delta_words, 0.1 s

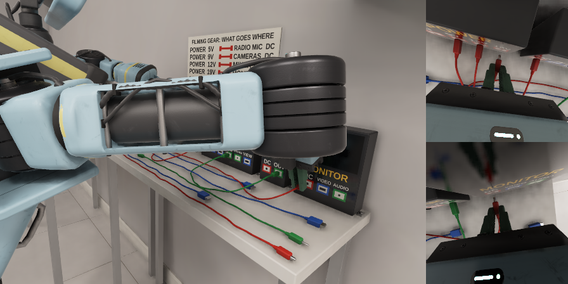R 232 259 619, 29 92 24, 65 -1 -76, 11. L -101 258 996, 28 92 26, 67 1 -74, 11. Base. Camera 309, 1 25 97, 100 -5 0

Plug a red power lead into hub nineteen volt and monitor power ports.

R right 7 away 6 close 11 L right 9 away 7 tipaway 0 close 11 B500500500
